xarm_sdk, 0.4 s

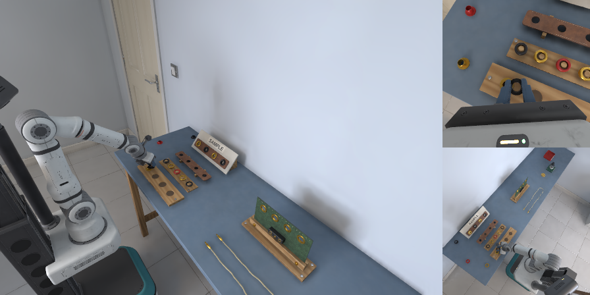R 446 90 62, 44 24 -87, 47 -88 0, 22. Base. Camera 80 -942 883, 53 64 -56, 78 -63 2
arm.set_servo_cartesian([445.5, 90.4, 62.1, -179.9, -30.0, 28.1])
arm.set_gripper_position(167)
base.move(0.0, 0.0, 0.0)

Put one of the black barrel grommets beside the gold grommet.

arm.set_servo_cartesian([412.6, 37.3, 48.6, -180.4, -29.4, 22.8])
arm.set_gripper_position(3)
base.move(-0.3, 0.0, 0.0)
